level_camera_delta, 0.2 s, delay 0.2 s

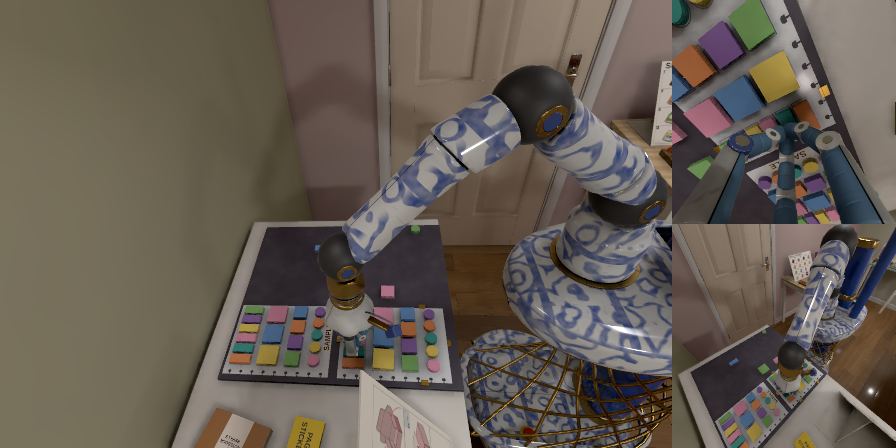R -39 679 390, 0 100 0, -90 0 -43, 0, tips 0 -4 146, 8 2 146, -2 6 146. Base. Camera 715, -7 68 73, 99 11 0

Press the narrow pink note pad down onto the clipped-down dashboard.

R502503518500500500526t500521486i473486479m525482478 B500500500
